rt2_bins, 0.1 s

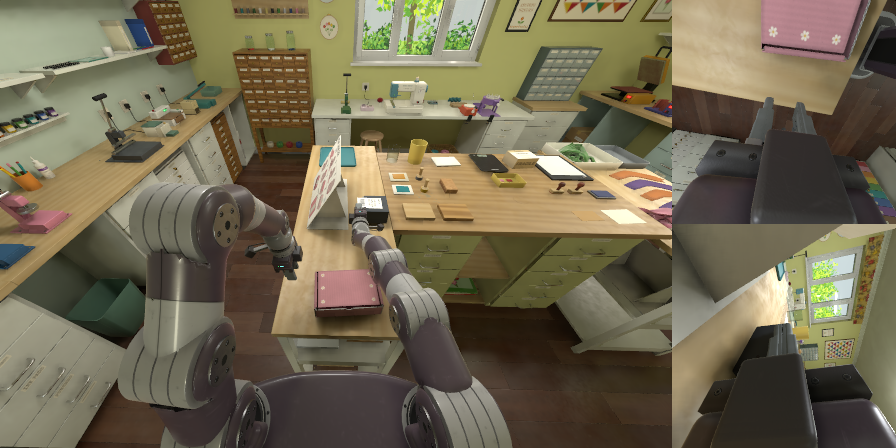R 820 -103 79, 99 -3 -11, 10 -1 99, 0. L 426 137 142, 6 -7 -100, -100 3 -6, 30. Base. Camera 26 0 740, 72 0 -70, 0 -100 0

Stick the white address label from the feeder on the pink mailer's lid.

0 128 128 131 132 128 128 255 128 128 128 128 128 128 174 128 128 128
